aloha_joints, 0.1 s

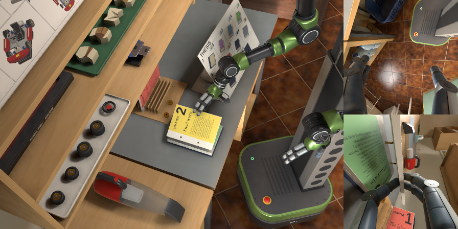R joints -7 -18 99 13 -51 -38, 487 -87 113, 77 55 -31, 18 28 94, 1, tips 0 -9 144, 12 10 146, -12 10 146. L joints 1 -51 132 0 -105 1, 136 222 118, 28 1 -96, -96 -3 -28, 126, tips 0 75 145, 12 -74 147, -12 -74 147. Torso joints 816. Base. Camera 670 798 1485, -4 -55 -84, -98 19 -8
[0.021, -0.897, 2.306, 0.003, -1.825, 0.012, 1.00, 0.000, 0.075, 0.145, 0.012, -0.074, 0.147, -0.012, -0.074, 0.147, -0.126, -0.322, 1.735, 0.232, -0.891, -0.661, 0.01, 0.000, -0.009, 0.144, 0.012, 0.010, 0.146, -0.012, 0.010, 0.146, 0.816, 0.000, 0.000, 0.000]

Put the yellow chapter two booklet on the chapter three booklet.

[0.020, -0.897, 2.306, 0.004, -1.825, 0.013, 1.00, 0.000, 0.075, 0.145, 0.012, -0.074, 0.147, -0.012, -0.074, 0.147, -0.147, -0.295, 1.753, 0.148, -1.052, -0.560, 0.00, 0.000, 0.016, 0.130, 0.012, -0.015, 0.132, -0.012, -0.013, 0.133, 0.816, 0.000, 0.000, 0.000]
